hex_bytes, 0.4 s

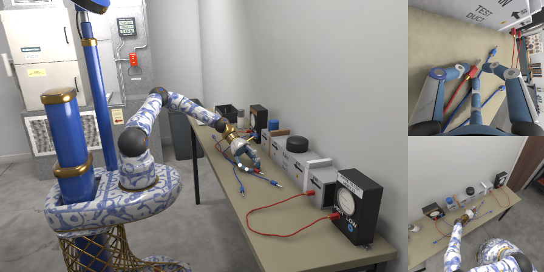R 191 584 1120, 51 54 -67, -53 -42 -74, 27, tips 0 -22 147, 19 11 146, -19 11 146. Base. Camera 610, -2 36 93, 100 5 0

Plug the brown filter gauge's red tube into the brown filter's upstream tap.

7CA7DD83C800800800CFB8008008007F47FD80580E7F47FD800800800
